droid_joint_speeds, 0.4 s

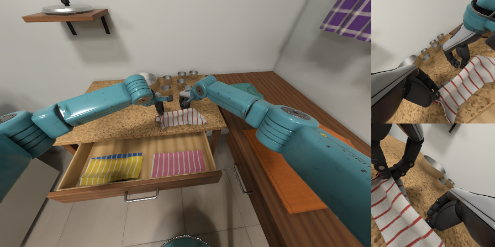R joints 87 3 -78 43 67 -44 14, 717 7 809, 4 11 -99, 87 48 8, 7, tips 15 36 125, 21 57 126, 4 58 125. L joints 86 30 -78 92 43 -74 73, 641 112 850, 3 -14 -99, -99 -13 -1, 0, tips 17 -43 122, 20 -57 125, 3 -54 123. Torso joints 202. Base. Head 0 47. Camera 194 0 1255, 68 0 -73, 0 -100 0

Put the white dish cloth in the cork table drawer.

[-0.01, 0.18, -0.15, 0.43, -0.16, -0.02, 0.38, 0.93, 0.000, 0.000, 0.000, 0.000, 0.000, 0.000, 0.000, 0.000, 0.000, 0.00, 0.00, 0.00, 0.00, 0.00, 0.00, 0.00, 1.00, 0.000, 0.000, 0.000, 0.000, 0.000, 0.000, 0.000, 0.000, 0.000, 0.000, 0.000, 0.000, 0.000, 0.00, 0.00]
